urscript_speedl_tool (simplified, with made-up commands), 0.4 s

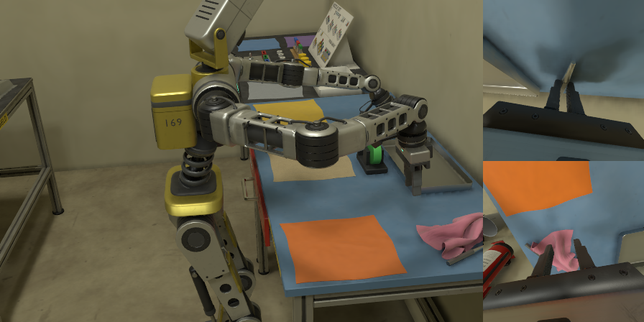R 389 692 1215, 10 99 1, -8 0 100, 40. L 535 809 1830, 58 79 -18, 31 0 95, 13. Base. Camera 1713, -3 44 90, 100 6 0

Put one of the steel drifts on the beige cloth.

right: speedl(in_tool([0.000, 0.000, 0.000, 0.00, 0.00, 0.00]), a=5)
right: rq_move(162)
left: speedl(in_tool([-0.022, -0.001, -0.052, 0.00, -0.01, 0.00]), a=5)
left: rq_move(255)
set_base([0.000, 0.000, 0.000])
